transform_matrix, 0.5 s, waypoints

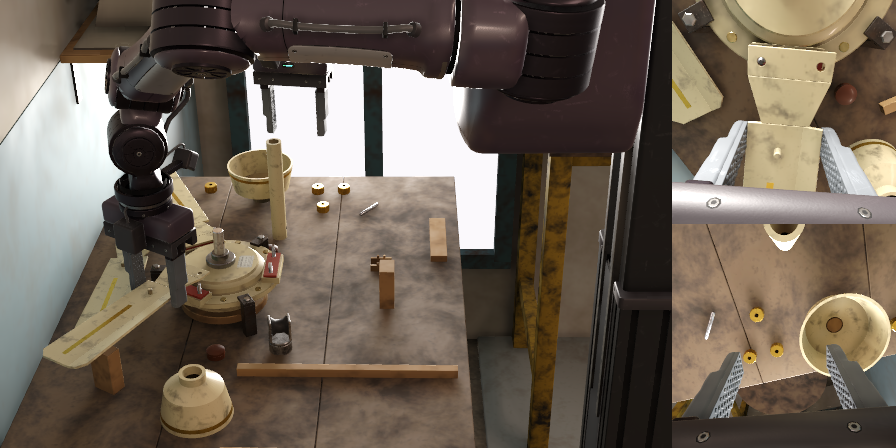R 361 -353 142, -1 0 -100, 99 -17 -1, 67. L 507 19 92, -1 0 -100, -86 51 0, 57. Base. Camera 196 1172 861, 6 -86 -50, -100 -5 -3
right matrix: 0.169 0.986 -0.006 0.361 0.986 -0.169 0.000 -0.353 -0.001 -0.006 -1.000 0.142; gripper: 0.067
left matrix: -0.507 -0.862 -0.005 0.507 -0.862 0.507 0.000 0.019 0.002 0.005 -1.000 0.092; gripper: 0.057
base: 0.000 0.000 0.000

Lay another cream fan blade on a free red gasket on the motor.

right matrix: 0.169 0.986 -0.005 0.361 0.986 -0.169 0.000 -0.353 -0.001 -0.005 -1.000 0.142
left matrix: -0.507 -0.862 -0.001 0.510 -0.862 0.507 0.001 0.020 0.000 0.002 -1.000 0.085; gripper: 0.046
